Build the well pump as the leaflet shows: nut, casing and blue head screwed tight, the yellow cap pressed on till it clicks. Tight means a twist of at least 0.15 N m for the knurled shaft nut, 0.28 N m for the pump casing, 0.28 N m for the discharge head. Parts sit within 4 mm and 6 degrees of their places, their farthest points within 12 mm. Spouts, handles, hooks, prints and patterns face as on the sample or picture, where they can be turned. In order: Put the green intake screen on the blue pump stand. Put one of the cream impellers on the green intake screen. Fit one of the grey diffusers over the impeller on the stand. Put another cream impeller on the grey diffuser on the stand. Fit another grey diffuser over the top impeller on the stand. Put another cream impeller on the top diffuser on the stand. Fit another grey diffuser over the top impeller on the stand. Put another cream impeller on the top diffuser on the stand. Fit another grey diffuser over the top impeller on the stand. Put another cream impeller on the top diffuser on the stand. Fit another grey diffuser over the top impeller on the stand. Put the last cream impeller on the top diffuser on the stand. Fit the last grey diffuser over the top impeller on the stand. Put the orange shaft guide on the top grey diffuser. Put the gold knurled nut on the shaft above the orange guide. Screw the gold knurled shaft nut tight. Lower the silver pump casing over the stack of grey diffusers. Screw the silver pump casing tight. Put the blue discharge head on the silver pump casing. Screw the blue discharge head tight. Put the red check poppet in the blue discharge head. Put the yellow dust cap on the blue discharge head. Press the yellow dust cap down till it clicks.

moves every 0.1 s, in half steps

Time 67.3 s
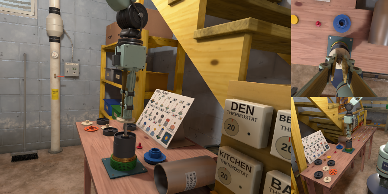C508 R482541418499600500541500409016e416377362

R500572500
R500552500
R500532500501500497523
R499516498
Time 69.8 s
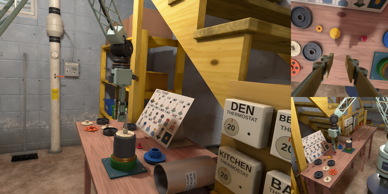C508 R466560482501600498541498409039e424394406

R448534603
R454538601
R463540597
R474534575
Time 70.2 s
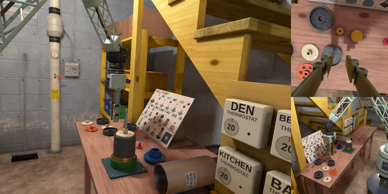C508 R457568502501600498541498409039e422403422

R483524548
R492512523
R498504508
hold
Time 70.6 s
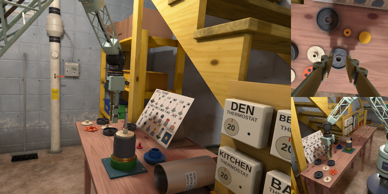C508 R456570506500600499541499409039e421406427

hold
R494514497
R486530494
R481546494
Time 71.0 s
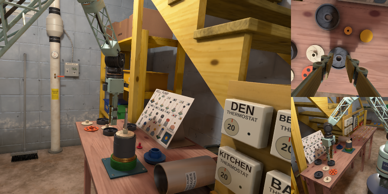C508 R454574505500600500541500409039e421406427

R483552493
R491548496
R496538497500500500481
R499520498
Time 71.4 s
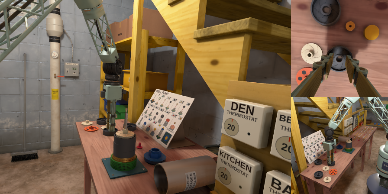C508 R452583504500600500541500409035e422410432

R500510500
hold
hold
hold
hold
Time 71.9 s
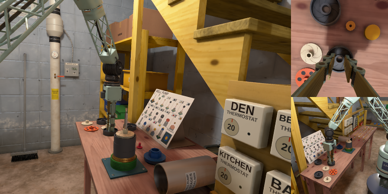C508 R452584505500600500541500409029e422411433

R501476497
R503448489
R512424464
R523422440
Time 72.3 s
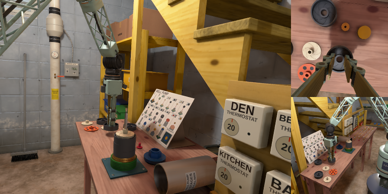C508 R454573500501600501541500409029e421405426

R528426421
R529430414
R530434411
R532434411
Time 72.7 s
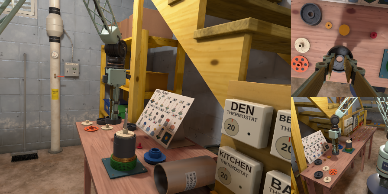C508 R460558482500600502541502409029e420393407

R532436411
R532434411
R532434411496500500500
R532434411
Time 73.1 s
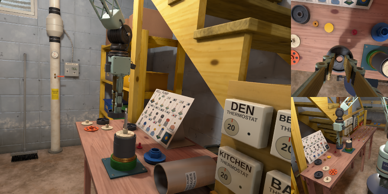C508 R467544463500600502541502409029e417384389

R530434411
R530434411
R532434411
R532434412
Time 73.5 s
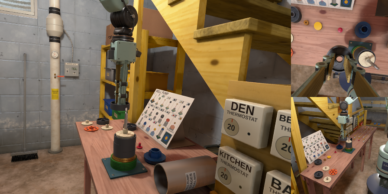C508 R473531445500600502541502409029e412378371

R532436411
R532440408
R534458407
R533480410
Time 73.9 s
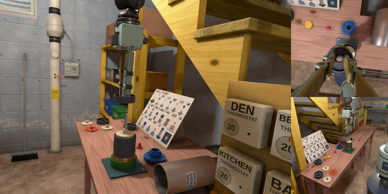C508 R480520426500600502541502409029e406374357

R525506432
R515520460
R506518486
R501508497
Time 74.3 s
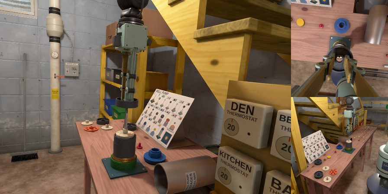C508 R482523418500600501541501409029e406374354

hold
hold
R500514500
R502532499
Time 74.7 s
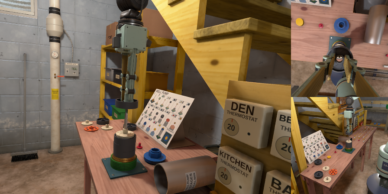C508 R482525418500600500541500409029e407374355

R502558499
R500576500
R500584500
R500580500
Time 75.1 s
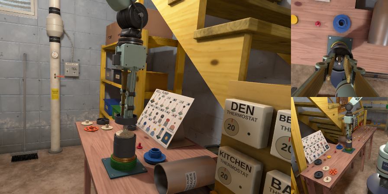C508 R482541418499600499541500409029e415376361

R500564500
R498548501
R497532499
R500526500500500500510
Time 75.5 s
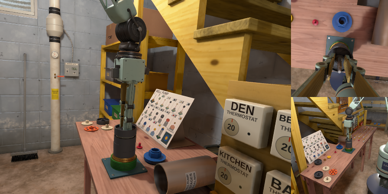C508 R482550418500600500541500409029e421379367

R500514500500500500509
R500506500
R499502498
hold
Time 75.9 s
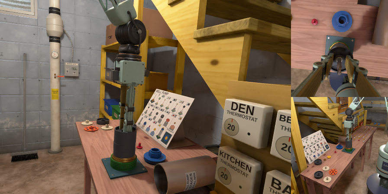C508 R482552418500600500541500409039e422379368

hold
hold
hold
hold
R512478505
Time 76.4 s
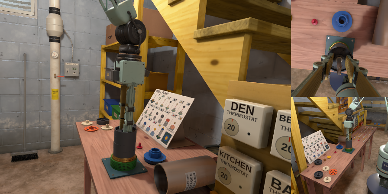C508 R482552418500600500541500409039e422379368

R526460515
R547464541
R560486570
R534506593
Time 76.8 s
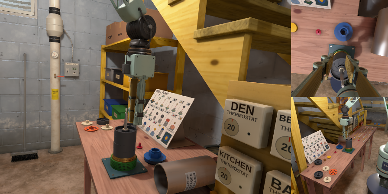C508 R492546429500600500541500409038e425381370

R489516603
R459522606
R449524604
R446522603
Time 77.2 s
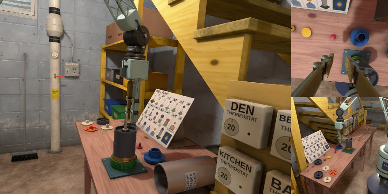C508 R484550450500600498541498409038e427385384

R444524603
R446524603
R446524602
R446524603
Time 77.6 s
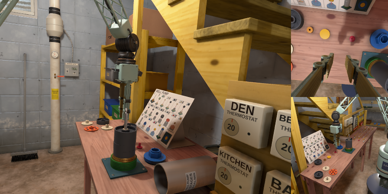C508 R473555471501600498541498409039e425390398

R444526603
R445524604
R447524603
R446524603
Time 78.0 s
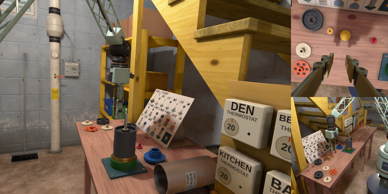C508 R463559490501600498541498409038e422397412

R446526602
R446530603
R451534603
R457538602
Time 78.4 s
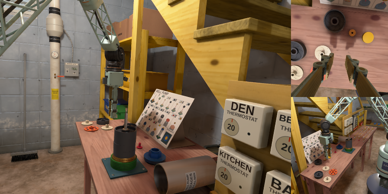C508 R452565514501600498541498409038e419406428

R463538592
R473534573
R483526548
R492512523
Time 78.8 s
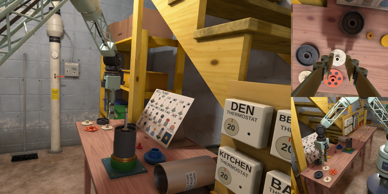C508 R447571527500600498541498409039e417415439

hold
hold
hold
R494516497
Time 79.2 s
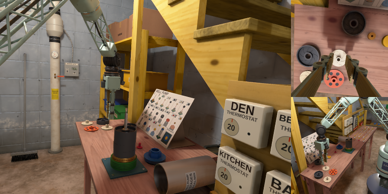C508 R447572527500600500541500409039e417415439

R486530494
R483546493500502500500
R484550495
R489548497
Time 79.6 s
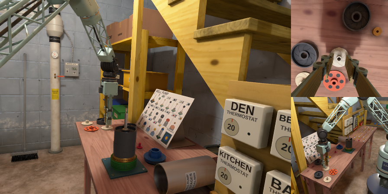C508 R443581526500600500540500408039e417417442

R495538498500500500471
R500520500
R500508500
R500502500
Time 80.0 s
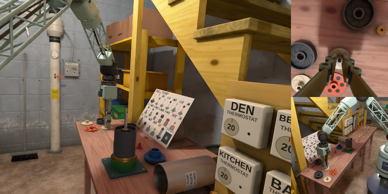C508 R443585526500600500540500408016e417420445

hold
hold
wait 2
R501476497
R503450489
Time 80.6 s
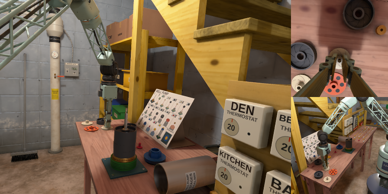C508 R443584526500600500540500408016e417419444

R514430463
R523432438
R531436418
R533442410498500501500
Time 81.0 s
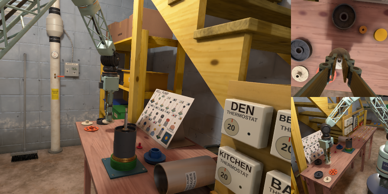C508 R447570515500600502540501408016e417407430

R534448407
R534448407
R534446407
R534446407
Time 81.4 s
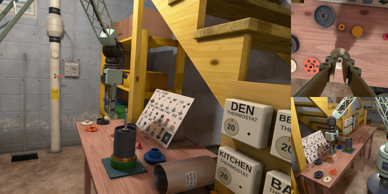C508 R453560498500600502540502408016e418396413

R535446409
R535448409
R535448409
R534448407
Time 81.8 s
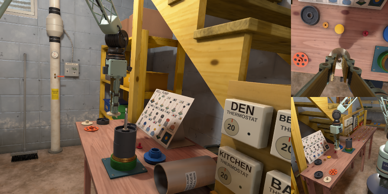C508 R461548476500600502540502408016e417387396

R534446407
R535446409
R535446409
R535448409
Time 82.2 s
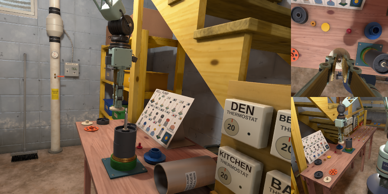C508 R467538459500600502540502408016e414380379

R534446407
R534448407
R534448407495498498500
R536454406
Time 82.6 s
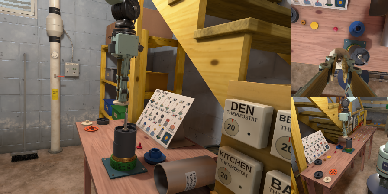C508 R474527440500600502540502409016e409376363

R536468406
R536488410
R524510435
R514520463
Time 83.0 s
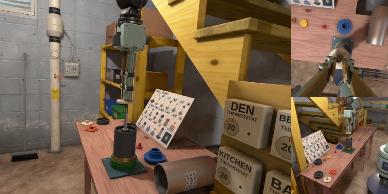C508 R481522420499600502541502409016e406374354

R507518487
hold
hold
hold
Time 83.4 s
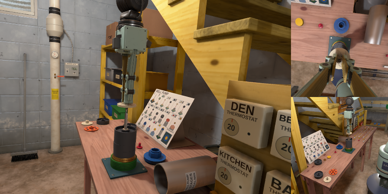C508 R482524418500600500541500409016e407374355

R500518500
R500536500
R501552502
R500556500
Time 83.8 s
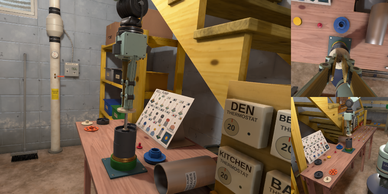C508 R482531419500600500541500409016e411375358

R500568500
R500572500
R500558500
R499538498502500499523
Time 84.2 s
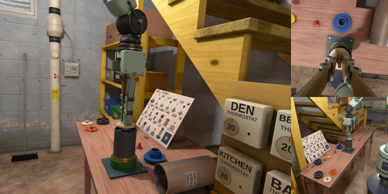C508 R482545419500600499541500409016e418378364

R499518498
R500508500
hold
R500500500
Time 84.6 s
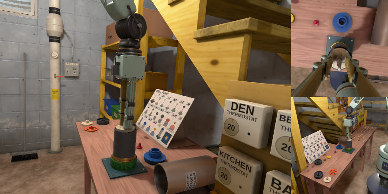C508 R482547418500600500541500409039e419378365

hold
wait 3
R509478504
R521460514
R541464539
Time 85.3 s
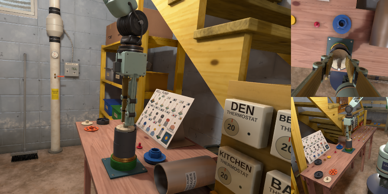C508 R484543420500600500541500409039e418378364

R553488569
R538510596
R507520607
R491526611
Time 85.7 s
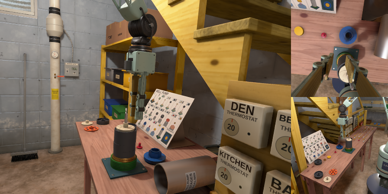C508 R491543437499600499541499409039e426382375

R489528610
R487528611
R487528611
R487528611504500500500
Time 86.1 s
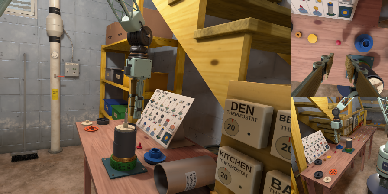C508 R488548460500600498541498409039e430389391

R487528611
R487528611
R487528611
R487528611
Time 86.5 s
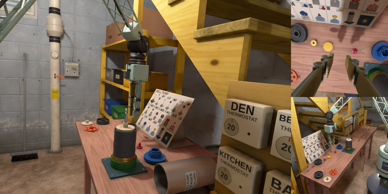C508 R486554483500600498541498409039e433398407

R487528611
R487528611
R490530612
R489532610
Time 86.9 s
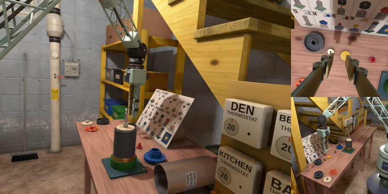C508 R483560506500600498541498409039e434408423

R492536608
R493538606
R496542598
R497534574
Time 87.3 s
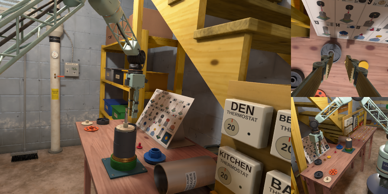C508 R482567527500600498541498409039e436422439

R500524547
R501510522
hold
hold
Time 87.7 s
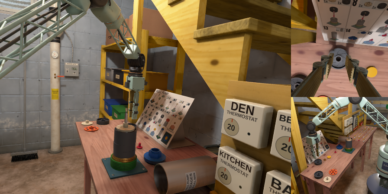C508 R482570533500600499541499409039e436426443

hold
R494514497
R486530494
R481546494
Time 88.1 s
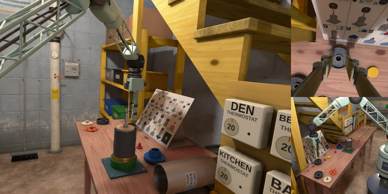C508 R481572533500600500541500409039e436426443

R484552495
R491548496
R496536497500500500481
R500522500
